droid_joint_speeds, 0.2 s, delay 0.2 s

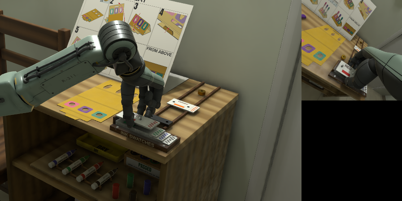R joints 40 11 112 29 -96 -44, 521 -227 48, 1 -2 -100, 97 24 1, 39, tips 20 26 149, 31 85 150, 8 85 150, -14 51 68. Torso joints 584. Camera -122 -898 537, 65 63 -43, 73 -68 9

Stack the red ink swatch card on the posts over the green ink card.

[0.01, -0.02, -0.07, 0.02, 0.05, -0.08, 0.78, 0.000, 0.000, 0.000, 0.000, 0.000, 0.000, 0.000, 0.000, 0.000, 0.000, 0.000, 0.000, 0.000]
